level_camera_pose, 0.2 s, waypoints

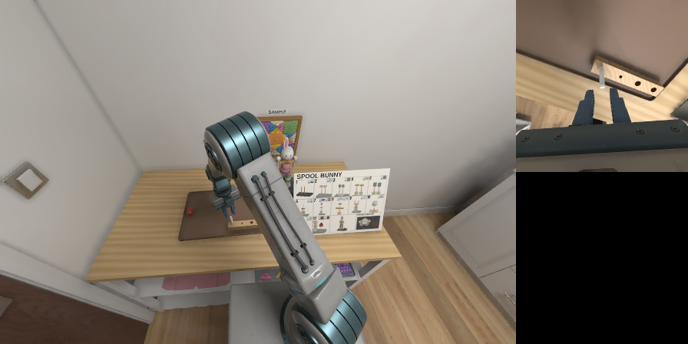R -121 677 440, 11 98 -15, 82 0 57, 22. Base. Camera 1562, 0 70 72, 100 0 0
R470669360511598485582500557022 B500500500

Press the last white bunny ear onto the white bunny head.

R470672360511598485583500556022
